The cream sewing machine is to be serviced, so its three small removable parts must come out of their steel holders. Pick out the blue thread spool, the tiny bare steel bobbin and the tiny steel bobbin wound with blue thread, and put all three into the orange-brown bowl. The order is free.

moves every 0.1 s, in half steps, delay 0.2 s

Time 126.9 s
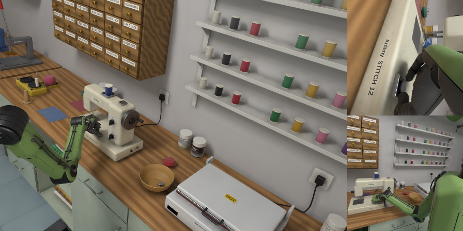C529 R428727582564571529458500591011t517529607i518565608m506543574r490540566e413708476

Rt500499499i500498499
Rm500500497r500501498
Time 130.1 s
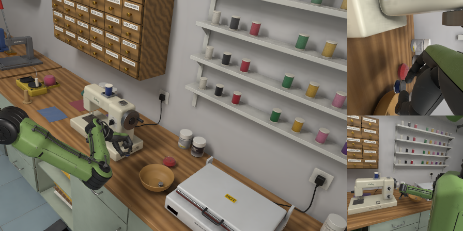C529 R476716527563569463546505588008t518530607i518562608m506544567r490542560e453684452

R572510465497534494500
R569510464497536496500i501496498m500500501
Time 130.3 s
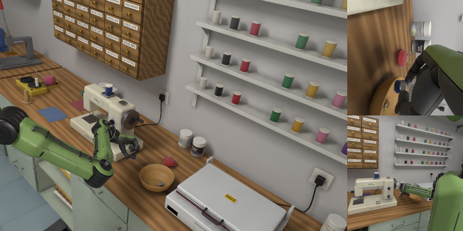C529 R484717524558567453559506581008t518530607i518563608m506544567r490542560e454682453

R565510462497536496500r500499501
R563510462498534498500
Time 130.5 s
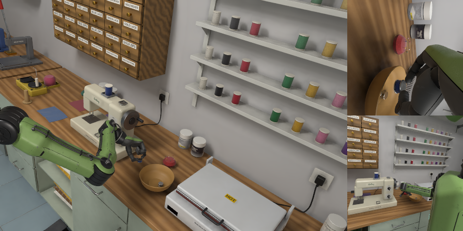C529 R492718520552565445569506572008t518530607i518563608m506544567r490542560e454681455

R557510463500534500500
R550512466502534500500
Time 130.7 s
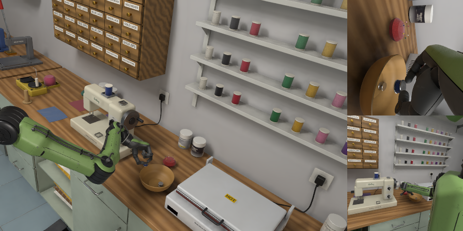C529 R499719515545564438578506562008t518530607i518563608m506544568r490542560e454680457

R536514472504532501500
R525514480505526503500t500502499
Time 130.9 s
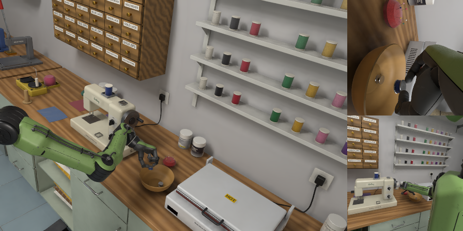C529 R505721511536564432586506551008t518530607i518563608m506544568r490541561e454680459

R513512490505520503500r500500499
R503508495505514503500
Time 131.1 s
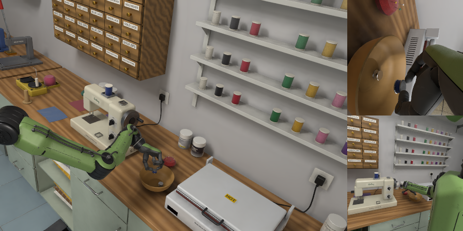C529 R509722508527565429592506540008t518530607i518563608m506544568r490541561e454680462

R500504498
hold
